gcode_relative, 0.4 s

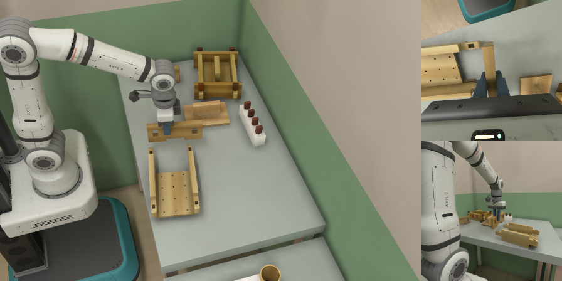R 431 -58 113, 0 0 -100, 21 98 1, 15. Base. Camera 250 -961 1152, 22 60 -77, 95 -31 3

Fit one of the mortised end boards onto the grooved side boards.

G91 G1 X-14.4 Y2.6 Z-35.5 A-0.5 B0.0 C0.5 S0.0
